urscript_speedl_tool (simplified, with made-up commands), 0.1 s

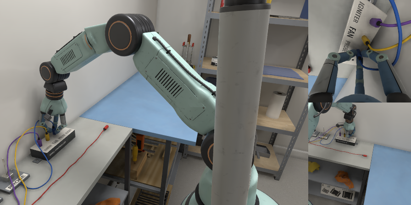R -370 488 735, -16 99 5, -92 -17 35, 10, tips 0 -16 146, 10 7 147, -9 6 147. Base. Camera 556, 3 42 91, 100 -7 0

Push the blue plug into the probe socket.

speedl(in_tool([0.000, 0.000, 0.000, 0.00, 0.00, 0.00]), a=5)
rq_move(226)
set_thumb([0.000, 0.000, 0.000])
set_index([0.013, 0.007, 0.004])
set_middle([-0.012, 0.004, 0.002])
set_base([0.000, 0.000, 0.00])
